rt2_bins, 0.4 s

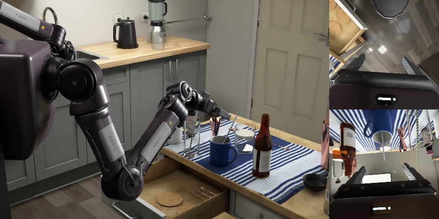R 473 -590 355, 63 -58 -52, 68 73 0, 110. L 510 -48 349, 0 0 -100, 0 100 0, 110. Camera -965 -513 882, 94 6 -34, 7 -100 1

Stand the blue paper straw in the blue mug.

1 128 128 128 128 128 128 0 128 128 128 128 128 128 0
